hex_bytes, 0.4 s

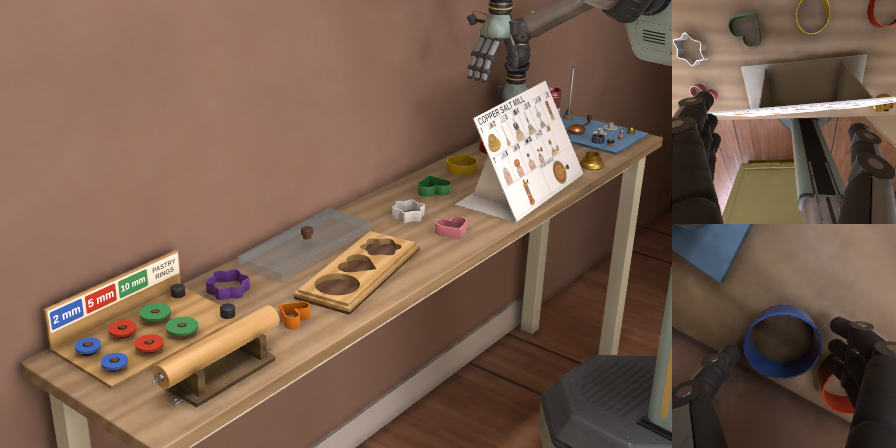R 542 1022 2835, 0 100 -1, 1 -1 -100, 89, tips 0 -55 146, 23 52 147, 0 52 147, -23 52 147. L 412 717 2432, 0 100 0, 73 0 68, 126, tips 0 76 145, 23 -74 147, 0 -74 147, -23 -74 147. Base. Camera 1879, 0 43 90, 100 0 0

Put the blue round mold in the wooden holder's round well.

7FF7FE81F8008008007178008597F48007A57FF8007A87FF8007A77FF800800800800800800000800800800800800800800800800800800800800800800
